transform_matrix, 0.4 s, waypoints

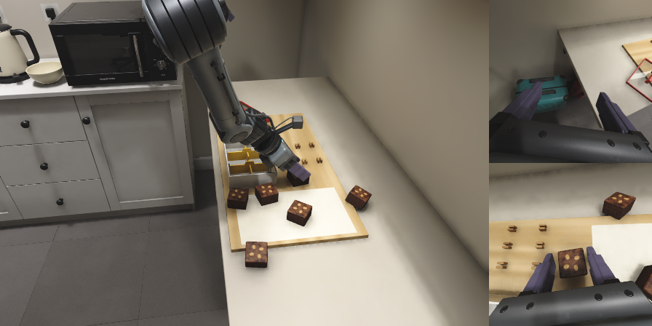R 366 -427 57, 67 -11 -73, -16 -99 0, 55. L 523 385 221, 49 -54 -68, -74 -67 0, 94. Base. Camera -89 -1013 626, 36 71 -61, 89 -45 0
right matrix: 0.725 -0.161 0.669 0.366 -0.117 -0.987 -0.111 -0.427 0.678 0.002 -0.735 0.057; gripper: 0.055
left matrix: 0.462 -0.738 0.492 0.523 -0.504 -0.675 -0.539 0.385 0.730 0.001 -0.684 0.221; gripper: 0.094
base: 0.000 0.000 0.000

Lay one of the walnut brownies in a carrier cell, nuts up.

right matrix: 0.731 -0.161 0.664 0.368 -0.119 -0.987 -0.108 -0.428 0.672 0.000 -0.740 0.054; gripper: 0.043
left matrix: 0.462 -0.738 0.492 0.524 -0.504 -0.675 -0.539 0.386 0.730 0.001 -0.684 0.221
